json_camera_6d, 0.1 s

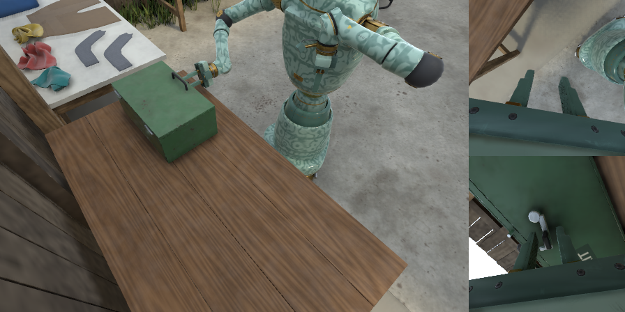R -217 -334 1187, -79 50 -36, 25 79 56, 30. L 299 -259 955, -3 72 70, 30 -66 69, 40. Base. Camera 863, -2 -59 -81
{"right": {"position": [-0.217, -0.334, 1.187], "rotation": [-0.564, -0.355, 0.746, 0.248, 0.788, 0.563], "gripper": 0.030}, "left": {"position": [0.299, -0.259, 0.955], "rotation": [-0.953, -0.230, 0.197, 0.301, -0.658, 0.691], "gripper": 0.040}, "base": [0.000, 0.000, 0.000]}

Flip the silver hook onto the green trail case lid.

{"right": {"position": [-0.217, -0.334, 1.188], "rotation": [-0.564, -0.355, 0.746, 0.248, 0.788, 0.563], "gripper": 0.027}, "left": {"position": [0.299, -0.259, 0.955], "rotation": [-0.953, -0.229, 0.197, 0.301, -0.658, 0.690], "gripper": 0.040}, "base": [0.000, 0.000, 0.000]}
